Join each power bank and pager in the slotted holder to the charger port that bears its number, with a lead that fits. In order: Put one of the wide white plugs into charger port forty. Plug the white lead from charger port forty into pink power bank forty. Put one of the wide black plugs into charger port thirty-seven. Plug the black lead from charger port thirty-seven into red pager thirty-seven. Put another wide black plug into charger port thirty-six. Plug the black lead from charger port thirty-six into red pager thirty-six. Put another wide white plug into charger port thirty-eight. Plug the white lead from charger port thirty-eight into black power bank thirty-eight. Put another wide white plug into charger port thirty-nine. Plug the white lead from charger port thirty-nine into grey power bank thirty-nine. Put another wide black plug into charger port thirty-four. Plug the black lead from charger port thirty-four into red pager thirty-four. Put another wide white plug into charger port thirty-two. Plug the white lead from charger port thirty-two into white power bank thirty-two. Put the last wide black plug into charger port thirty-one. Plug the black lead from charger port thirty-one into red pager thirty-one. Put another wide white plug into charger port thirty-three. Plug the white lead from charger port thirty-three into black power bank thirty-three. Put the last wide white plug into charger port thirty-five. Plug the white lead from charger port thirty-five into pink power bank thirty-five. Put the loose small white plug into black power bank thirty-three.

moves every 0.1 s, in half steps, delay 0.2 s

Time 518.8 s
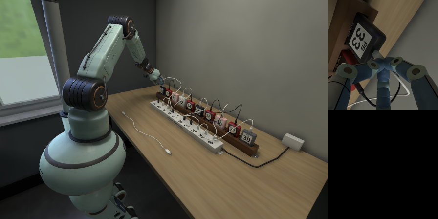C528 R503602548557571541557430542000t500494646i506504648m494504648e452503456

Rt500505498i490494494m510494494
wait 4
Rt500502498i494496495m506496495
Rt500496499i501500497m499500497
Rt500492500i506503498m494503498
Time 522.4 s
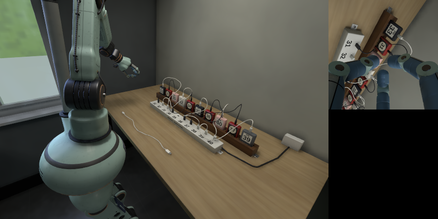C528 R456576514557571542557429542015t500485647i513508646m486507646e432474424

hold
B499500500
B490500500
B475500501
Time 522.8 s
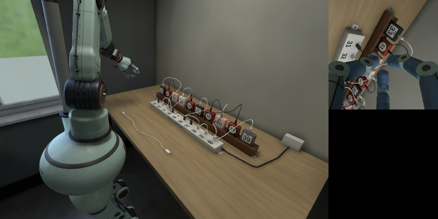C528 R456576515557571541557430542015t500485647i513508646m486507646e432475424

B461500501
B453501502
B454501502
B464500501
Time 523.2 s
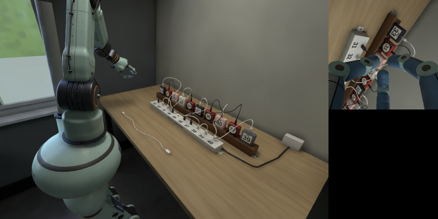C528 R449577510557571541558430542015t500485647i513508646m486507646e424475419

B479500500
hold
hold
hold
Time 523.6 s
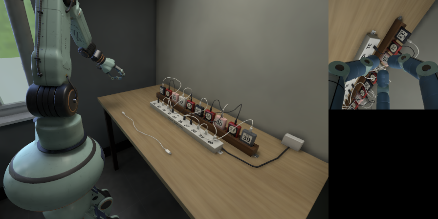C528 R434576499557571542557429542015t500485647i513508646m486507646e411475410

hold
hold
hold
hold
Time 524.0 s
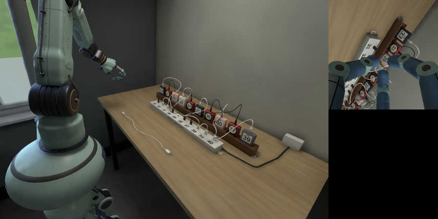C528 R436576500557571541557430542015t500485647i513508646m486507646e411475410

hold
hold
hold
R531524480489492500500
